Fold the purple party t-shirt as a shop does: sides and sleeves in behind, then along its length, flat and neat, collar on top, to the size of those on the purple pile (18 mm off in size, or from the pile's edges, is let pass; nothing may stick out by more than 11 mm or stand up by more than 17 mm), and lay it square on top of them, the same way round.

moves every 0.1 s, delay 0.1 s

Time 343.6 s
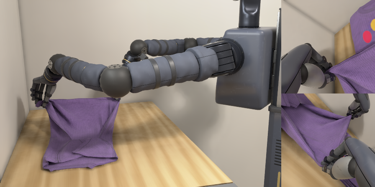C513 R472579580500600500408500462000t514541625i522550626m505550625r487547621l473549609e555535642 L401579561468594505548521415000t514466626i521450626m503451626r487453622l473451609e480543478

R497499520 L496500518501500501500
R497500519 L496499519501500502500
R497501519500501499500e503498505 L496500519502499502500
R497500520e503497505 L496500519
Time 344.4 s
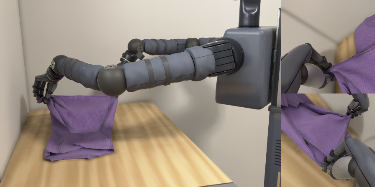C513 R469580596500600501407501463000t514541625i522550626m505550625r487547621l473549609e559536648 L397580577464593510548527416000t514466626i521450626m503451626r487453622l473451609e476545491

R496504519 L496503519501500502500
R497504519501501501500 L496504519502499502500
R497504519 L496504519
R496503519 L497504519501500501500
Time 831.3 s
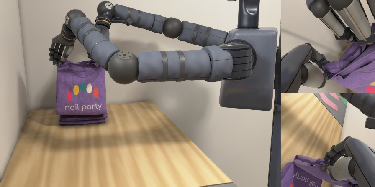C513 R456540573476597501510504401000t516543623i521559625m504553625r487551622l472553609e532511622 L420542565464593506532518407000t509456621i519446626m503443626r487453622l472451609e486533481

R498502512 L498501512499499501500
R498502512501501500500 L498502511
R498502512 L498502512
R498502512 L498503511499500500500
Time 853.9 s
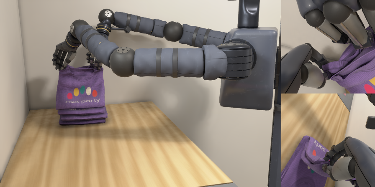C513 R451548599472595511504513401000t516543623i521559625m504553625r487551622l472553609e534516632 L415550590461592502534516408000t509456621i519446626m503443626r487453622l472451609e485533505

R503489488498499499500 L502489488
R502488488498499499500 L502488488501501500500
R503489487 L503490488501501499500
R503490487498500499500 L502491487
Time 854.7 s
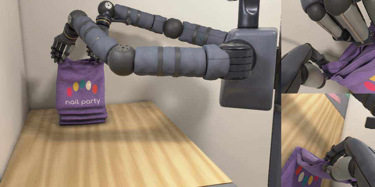C513 R453540588474596506507508401000t516543623i521559625m504553625r487551622l472553609e533512627 L417542579462592504533517407000t509456621i519446626m503443626r487453622l472451609e484530495

R503492485498499500500 L503492486501501499500
R504492485e499493494 L503492486
R504493485499499499500e500493493 L503493485
R504494484499499499500 L504493484501501500500
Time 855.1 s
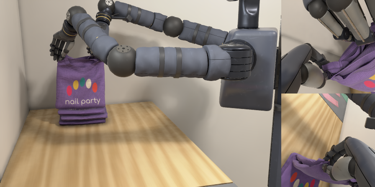C513 R455536581474597504508506401000t516543623i521559625m504553625r487551622l472553609e533510624 L419539573463593505532518407000t509456621i519446626m503443626r487453622l472451609e485530490

R503495484499499499500 L504495484501501499500
R503496485499499499500 L503497484
R503498485 L503498485
R504500484499499500500 L503499485501501500500
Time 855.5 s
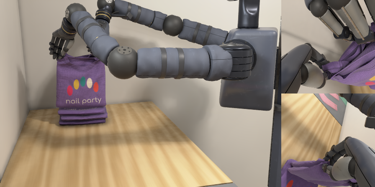C513 R456534575476597502509505401000t516543623i521559625m504553625r487551622l472553609e533509621 L420537566464593506532519407000t509456621i519446626m503443626r487453622l472451609e485530484

R504500483499499500500 L503500484
R504499483 L504499483
R504499482499500500500 L504499483500500499500
R504500483498500500500 L504500483
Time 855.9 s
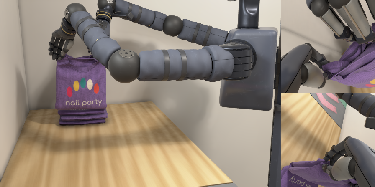C513 R458534567476597501510504401000t516543623i521559625m504553625r487551622l472553609e532509619 L422537559464593508531520407000t509456621i519446626m503443626r487453622l472451609e487532477

R504500483 L503500484
R503500484499499499500 L503500485501501500500
R504500485 L503500486
R503502486 L503501486
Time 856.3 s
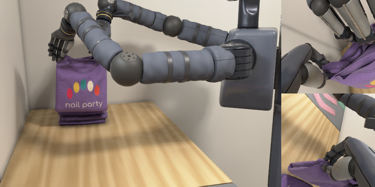C513 R459534560477597499511502401000t516543623i521559625m504553625r487551622l472553609e532509617 L423537552464593509530520407000t509456621i519446626m503443626r487453622l472451609e488533471

R503506487e500500498 L503506488
R503511489499500500500e500502502 L503511490
R501512496 L501513495
R499511504 L499511503e501502498
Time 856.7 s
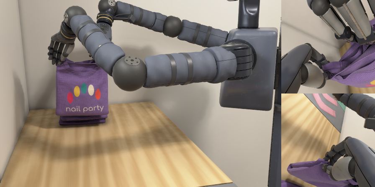C513 R461538555477597499511501401000t516543623i521560625m504553625r487551622l472553609e531510616 L424540547464593509530520407000t509456621i519446626m503443626r487453622l472451609e490535466

R498507512 L498507511
R498503516 L498502516
R498500517500501500500 L498500517
R497498517501501500500 L497499516499499500500
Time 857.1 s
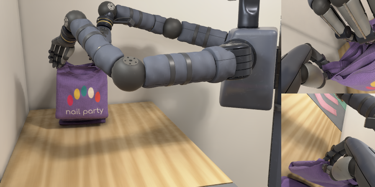C513 R460541559477597499511501401000t516543623i521560625m504553625r487551622l472553609e531512619 L423543551465593509530520407000t509456621i519446626m503443626r487453622l472451609e490536468

R497498516 L497498516
R497498516501500501500 L497498516499499501500
R497499517 L497498516
R497499517501501501500 L497499516
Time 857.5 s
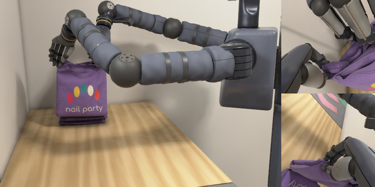C513 R458540567476597500510503401000t516543623i521560625m504553625r487551622l472553609e532512622 L422542559464593507531519407000t509456621i519446626m503443626r487453622l472451609e487534474

R497500517 L497500516499500501500
R497501516501501500500 L497501516499499501500
R497502516501501500500 L497502516499499501500
R497502516501501501500 L497502515
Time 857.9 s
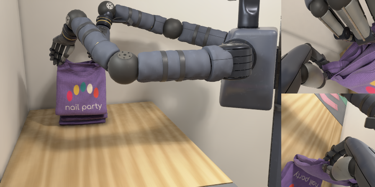C513 R456540574476597501509504400000t516543623i521560625m504553625r487551622l472553609e532512624 L420543566463593506532518407000t509456621i519446626m503443626r487453622l472451609e486533481

R497503516501501501500 L498502516499499501500
R497503516 L498503516
R497504516501501500500 L497504515499499501500
R497504515502501501500 L497504515
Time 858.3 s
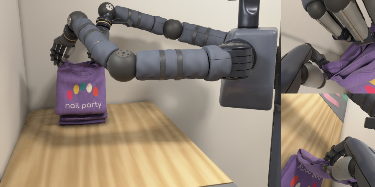C513 R455542581475597503508505400000t516543623i521559625m504553625r487551622l472553609e533513627 L419544573462593504533517407000t509456621i519446626m503443626r487453622l472451609e485533487

R498505515 L497504514
R498506515502501501500 L498506514499499501500
R497507515e503500505 L498507514
R497508513502501501500 L498507514
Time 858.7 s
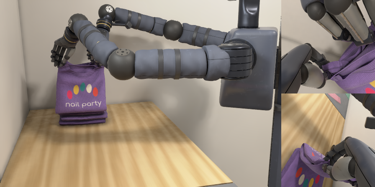C513 R453544588474596506506508400000t516543623i521559625m504553625r487551622l472553609e534514629 L417546579462592502534516407000t509456621i519446626m503443626r487453622l472451609e484533493

R498507512 L498507512
R499507510 L498507510499499501500
R499505508501501500500 L499505507
R499503505 L499502505
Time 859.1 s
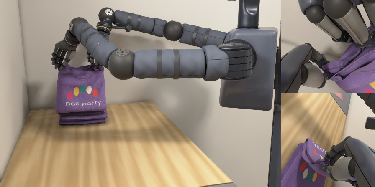C513 R452547593473596507505509401000t516543623i521559625m504553625r487551622l472553609e534515631 L416549584461592501534515407000t509456621i519446626m503443626r487453622l472451609e484534498

L500501502e500498500
Le499497499
hold
hold
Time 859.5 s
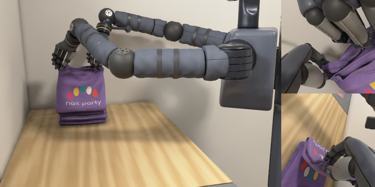C513 R452548593473596508504510401000t516543623i521559625m504553625r487551622l472553609e534516631 L416550584461592501534516407000t509456621i519446626m503443626r487453622l472451609e484533499

L500500500
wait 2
R500501501 L500501501
R500503502 L500503502
R500505504 L499505504
R500507505 L499507505
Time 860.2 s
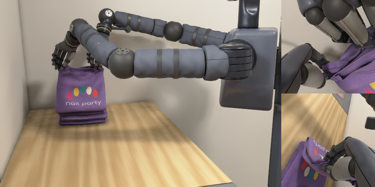C513 R452549594473596508505510401000t516543623i521559625m504553625r487551622l472553609e534516632 L416551585461592501534516407000t509456621i519446626m503443626r487453622l472451609e484533499

R499509507500500501500 L499508506
R499509507501501501500 L499509506501500501500
R499509507 L499509506
R499510507 L499510506
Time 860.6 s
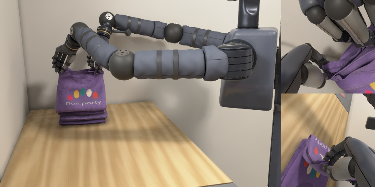C513 R452552596472596509504511401000t516543623i521559625m504553625r487551622l472553609e535518634 L415554587460592501534516407000t509456621i519446626m503443626r487453622l472451609e484535501

R499510507501500500500 L498509507
R499510507 L499509507499499500500
R499510507501500501500 L499509507
R499510507501501501500 L499510506
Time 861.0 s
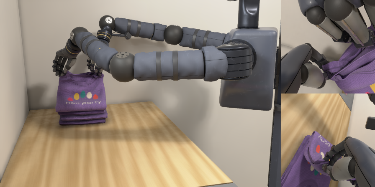C513 R451556599472596510504512401000t516543623i521559625m504553625r487551622l472553609e535520635 L415558590460592501535516408000t509456621i519446626m503443626r487453622l472451609e485537504

R499509507 L499510507500500501500
R499510506501500500500 L499509506
R499510506502500500500 L499509506
R499510506502500501500 L499509506
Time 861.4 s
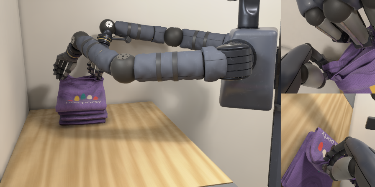C513 R450561602471595512503513401000t516543623i521559625m504553625r487551622l472553609e535523636 L414562593460592501535516408000t509456621i519446626m503443626r487453622l472451609e485538506

R499508506 L499508506499500500500
R500507505501500500500e502500502 L499506505
R500505504 L499504504
R499503502 L500503502
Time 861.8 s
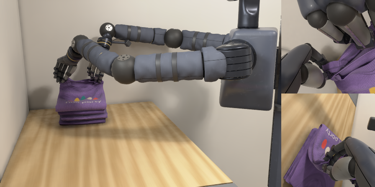C513 R450565605471595514503515401000t516543623i521559625m504553625r487551622l472553609e536524637 L414566595460592500535515408000t509456621i519446626m503443626r487453622l472451609e485539509

hold
R500500500
L500500500
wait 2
R500501501 L500501501
R500502502 L500502502
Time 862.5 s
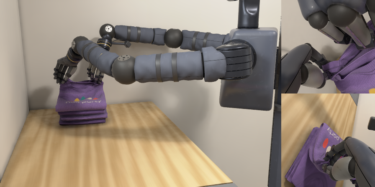C513 R450566606471595514503515401000t516543623i521559625m504553625r487551622l472553609e535524637 L414567596460592500535515408000t509456621i519446626m504443626r487453622l472451609e486540510

R500504503500501501500 L500503503
R500505504 L499504503500500501500
R500506505 L499505504
R499507505501500500500 L499506505499499500500
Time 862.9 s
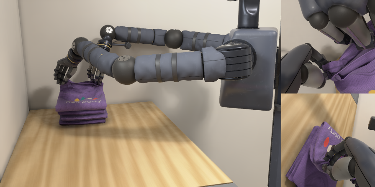C513 R449567607470594514502515401000t516543623i521559625m504553625r487551622l472553609e536525638 L413568597459591500535515408000t509456621i519446626m504443626r487453622l472451609e486540511

R499507505 L499507505499499500500
R499507506 L499507506
R499507506500501500500 L499507505
R499507506 L500506506
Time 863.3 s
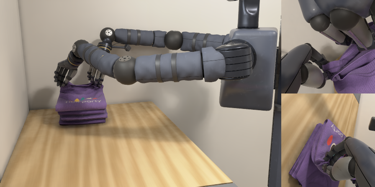C513 R449570609470594515502516401000t516543623i521559625m504553625r487551622l472553609e536526639 L413571599459591499536515408000t509456621i519446626m504443626r487453622l472451609e487541514

R499508506 L499507506500500501500
R499508505501500501500 L499507505
R499507505 L499507505499500500500
R499507505501501501500 L499506505
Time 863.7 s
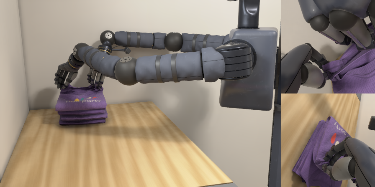C513 R448574612470594516501517401000t516543623i521559625m504553625r487551622l472553609e536528639 L412574602459591498536515408000t509456621i519446626m504443626r487453622l472451609e487542517

R499507505 L500506506499499501500
R499507506501501500500 L499506506
R499507506 L499507506
R499508505501500500500 L499507505499500501500
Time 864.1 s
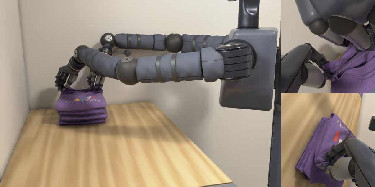C513 R448577614470594517500518402000t516543623i521559625m504553625r487551622l472553609e536530640 L412577604458591497536513408000t509456621i519446626m504443626r487453622l472451609e488543521

R499507505501501501500 L499506505
R500505504501501501500 L500505505
R500503503 L500504503
R500502502501500500500 L500502502
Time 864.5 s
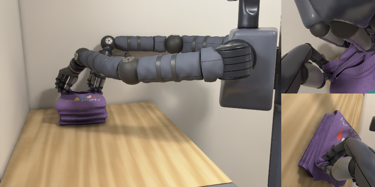C513 R447580616469593518499519402000t516543623i521559625m504553625r487551622l472553609e537531640 L411580606458590496536513408000t509456621i519446626m504443626r487453622l472451609e490543524

L499501501
hold
hold
hold
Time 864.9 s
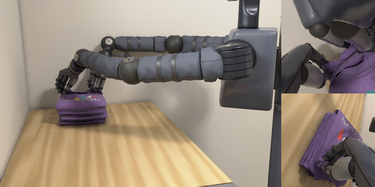C513 R447580617469593519499520402000t516543623i521559625m504553625r487551622l472553609e536532640 L411581607457590496536513408000t509456621i519446626m504443626r487453622l472451609e490543525

R500500500
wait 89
Rt501510496 Li500519492
Rt500504498i500495498m500501499r500503500l500503500 Lt508485494i501512495m501508496r500495500l499495500
Rt500494500i500501499m500507500r500510500l500509500 Lt506502500i500498499m500498498r500491500l499489500
Rt499486501i500506500m500511500r500509499l500512500 Lt505515503i499487501m500492499r499480502l499481501
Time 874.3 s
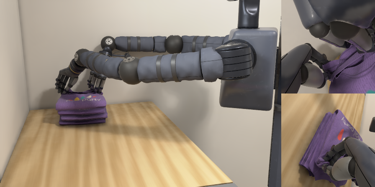C513 R447580617469593519499520402000t516542623i521559625m504554625r487552622l472554609e536532640 L411581607457590496536513408000t510456622i523447626m504443627r487452622l472450609e490543525

Rt499486502i500506501m500511501r500511500 Lt506518503i499487500m500492499r500486500l501487500
Rt500491501i500505501l501507500 Lt504516502i499490499
Ri500502500 Lt501506501i499497499l501498499
Rm499500500l500502500 Lt499501500
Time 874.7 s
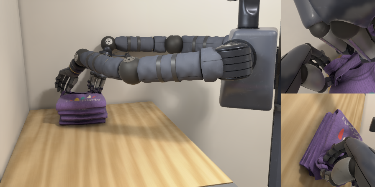C513 R447580617469593519498520402022t515528625i521565626m504566625r487565622l472566609e536532640 L411581607457590496536513408022t516472624i521434625m504435625r487434622l472433610e490543525

Lt499499500
hold
R500500500
R500500501m501500500 L500500501t500497500m500501500r500504500l500504500
R500501502501500500500 L500501502502500500500t500492498i500502499m500502499
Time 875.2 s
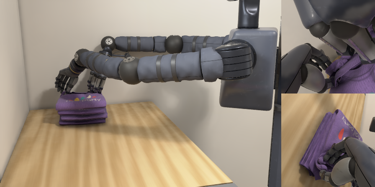C513 R447580617469593519498520402023t515527624i521566625m503566625r487566622l472568609e536532640 L411581607457590496536513408024t515472624i521434625m504434625r487434622l472432609e490543525

R499502503503500500500 L500501503503500501500
R499502504504500500500 L499502503504500501500t500496499i500502500m500501500r500502500l500502500
R499501505504500501500 L499501505505501501500t500500501
R499501506504500501500 L499501506506501501500
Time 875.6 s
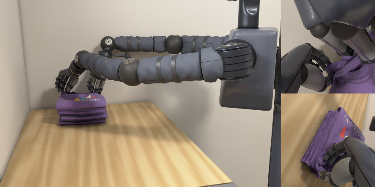C513 R447581618469592523498524403024t515527624i521566625m504566625r487566622l472568609e536531640 L411581608457590500536518408015t515465623i521436624m504436625r487439622l472437609e490544525

R499501507504500501500 L499501507505500501500m500501500r500501500l500501500
R498500506504500501500 L499501507505500501500t500501500r500502500l500502500
R499499505504500501500 L499500507505500501500m500501500
R499499505504500500500 L499499506505500501500t500501500
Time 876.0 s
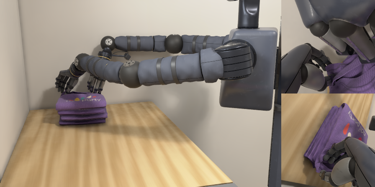C513 R446581621467590528498529404024t515527624i521566625m504566625r487566622l472568609e536531640 L410581612455589508535525410015t515467624i521436625m504437625r487440622l472438609e490546525

R499497505503500500500e500493498 L499496506504500501500t500501500
R500494504502500501500 L498494505503500501500t500501500
R500492503i500499500 L499492503503500501500t500501500
R500493501 L500492501i500499501
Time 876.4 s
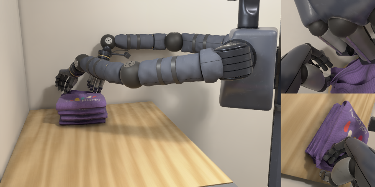C513 R446579623466589532498533406024t515527624i521566625m504566625r487566622l472568609e536528640 L410580614454588513535531411016t515468624i521436625m504437625r487441622l472439609e491547526

R500493498 L500493499t500504501i500498501m500497501r500493500l500493500
R501493497499500499500 L500493499
R501492497498500499500 L500493498499500500500m500498500
R501492497i500501500 L500493497
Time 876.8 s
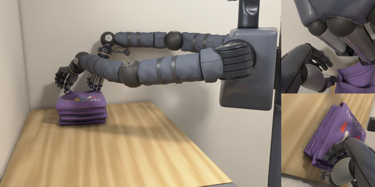C513 R446576623467589531498532405023t515527624i521565625m504566625r487566622l472568609e536527640 L410577614454588513535532412022t515471624i521434626m504434626r487435622l472433609e491546526

R502492497498500500500 L500493496499500500500t500501500
R502493496498500500500 L500493496
R502493496498500500500 L501492496499500500500e496492495
R502493495498500499500 L501493496e496494495
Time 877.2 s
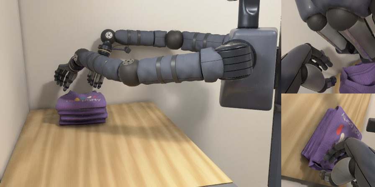C513 R447573621467590529498530405024t515527624i521566625m504566625r487566622l472568609e537526640 L410574612454588512535530411023t515472624i521434626m504434625r487434622l472432609e490545524

R502493495 L500493495499500499500
R501495495498500500500 L501495496
R501495496498501500500 L501494496499500499500
R502495496498501500500 L501494496
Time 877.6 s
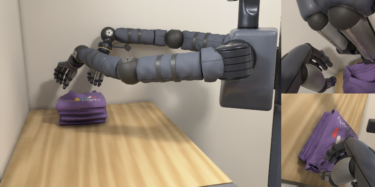C513 R447571619468591526498527404024t515527624i521566625m504566625r487566622l472568609e537525640 L410571610455589511535529411023t515472624i521434626m504434625r487434622l472432609e489542522

R502494495498501500500 L500494496499500499500
R502495495497501500500 L500495495498500499500
R502495495497501500500 L500495495
R503496496498501500500 L500495494499500499500
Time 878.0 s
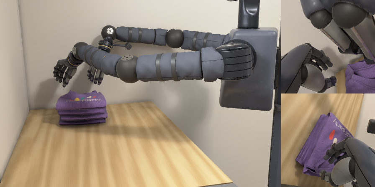C513 R448568617468592523496523403024t515527624i521566625m504566625r487566622l472568609e537524641 L410569609456589509535527410023t515472624i521434626m504434625r487434622l472432609e488541521

R503495495498501500500 L500495494499500499500
R502495494498501499500 L501495494499500499500
R502495494497501499500 L501495494499500499500
R503496494497501500500 L500495494499500499500
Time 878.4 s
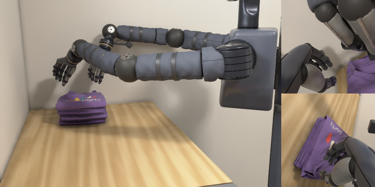C513 R449566615469593521495521402024t515527624i521566625m504566625r487566622l472568609e538524642 L410567606457590508536525410023t515472624i521434626m504434625r487434622l472432609e488540519

R503496494498502500500 L500495494499500499500
R503496494498502500500 L501495494499501499500
R503495494498501500500 L501495493499501499500
R503496494497501500500 L500496492499500499500
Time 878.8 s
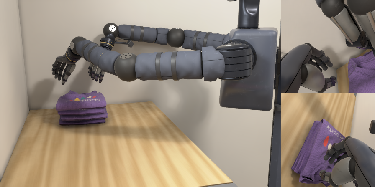C513 R450565612470594518493517402024t515527624i521566625m504566625r487566622l472568609e539524643 L410565603458591507535523409023t515472624i521434626m504434625r487434622l472432609e487539517

R503497493497501500500 L500497493499500499500
R503497493498501500500e503496503 L501497493499500499500
R503497494498501500500 L501497494499500499500
R502497495 L500497494499500499500
